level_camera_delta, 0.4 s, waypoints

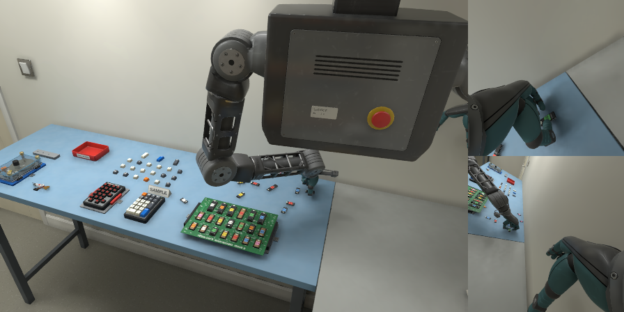R 693 496 941, 1 100 1, -60 0 80, 96, tips 15 -12 123, 21 106 124, 4 106 125, -13 107 122. L 307 795 1053, 0 100 0, -23 0 -97, 12, tips 18 -28 106, 17 -66 108, 6 -43 75, -10 -40 66. Base. Camera 803, 1 52 85, 100 -1 0

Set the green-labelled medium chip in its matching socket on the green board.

R500500500 L500513500500500500501t500500501i500501500m500500500r500500499
